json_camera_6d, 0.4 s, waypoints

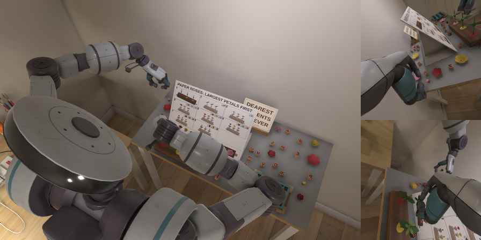R -61 64 1252, 29 42 86, -44 -74 51, 0, tips 24 42 133, 28 67 135, 9 55 85. L -117 -187 1462, 8 56 83, -95 -21 23, 9, tips 24 -38 133, 26 -79 135, 8 -54 92. Base. Camera 1200, -8 -56 -82
{"right": {"position": [-0.061, 0.064, 1.252], "rotation": [-0.849, 0.528, 0.029, -0.442, -0.739, 0.509], "gripper": 0.000, "thumb": [0.024, 0.042, 0.133], "index": [0.028, 0.067, 0.135], "middle": [0.009, 0.055, 0.085]}, "left": {"position": [-0.117, -0.187, 1.462], "rotation": [-0.302, 0.802, -0.515, -0.950, -0.208, 0.233], "gripper": 0.009, "thumb": [0.024, -0.038, 0.133], "index": [0.026, -0.079, 0.135], "middle": [0.008, -0.054, 0.092]}, "base": [0.000, 0.000, 0.000]}

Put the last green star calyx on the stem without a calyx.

{"right": {"position": [-0.085, 0.068, 1.268], "rotation": [-0.847, 0.530, 0.031, -0.444, -0.740, 0.504], "gripper": 0.000, "thumb": [0.024, 0.045, 0.132], "index": [0.028, 0.065, 0.135], "middle": [0.009, 0.055, 0.085]}, "left": {"position": [-0.117, -0.187, 1.461], "rotation": [-0.302, 0.803, -0.514, -0.950, -0.208, 0.233], "gripper": 0.009, "thumb": [0.024, -0.038, 0.133], "index": [0.026, -0.079, 0.135], "middle": [0.008, -0.054, 0.093]}, "base": [0.000, 0.000, 0.000]}
